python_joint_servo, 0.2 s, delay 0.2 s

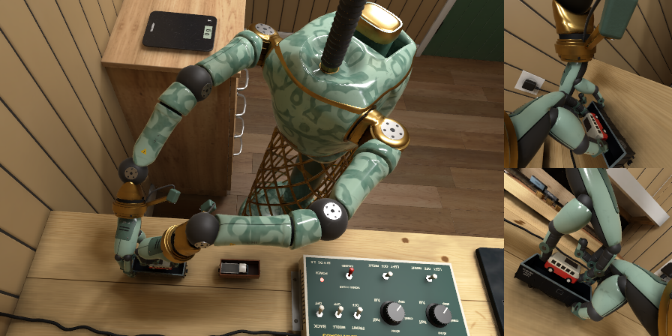R joints 106 -8 9 44 -125 25 114, 589 4 33, 13 29 -95, 83 50 27, 20, tips 13 16 104, 12 61 105, 5 37 58. L joints 94 14 90 55 -93 -55 -6, 555 38 58, 11 11 -99, -70 72 0, 31, tips 13 -8 105, 13 -65 106, 5 -37 58. Torso joints 673. Camera 574 257 760, -39 -32 -86, -73 68 8
right.servo_j([1.858, -0.138, 0.163, 0.775, -2.173, 0.431, 1.996])
right.gripper.move(0.020)
right.move_thumb(0.013, 0.016, 0.104)
right.move_index(0.012, 0.061, 0.105)
right.move_middle(0.005, 0.037, 0.058)
left.servo_j([1.640, 0.242, 1.568, 0.965, -1.621, -0.964, -0.100])
left.gripper.move(0.031)
left.move_thumb(0.013, -0.008, 0.105)
left.move_index(0.013, -0.065, 0.106)
left.move_middle(0.005, -0.037, 0.058)
torso.move(0.673)

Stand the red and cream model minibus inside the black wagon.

right.servo_j([1.872, -0.138, 0.163, 0.787, -2.173, 0.433, 1.999])
right.gripper.move(0.005)
right.move_thumb(0.013, 0.020, 0.104)
right.move_index(0.013, 0.057, 0.104)
right.move_middle(0.005, 0.037, 0.059)
left.servo_j([1.586, 0.240, 1.588, 0.948, -1.643, -0.938, -0.133])
left.gripper.move(0.016)
left.move_thumb(0.013, -0.011, 0.105)
left.move_index(0.013, -0.062, 0.105)
torso.move(0.670)
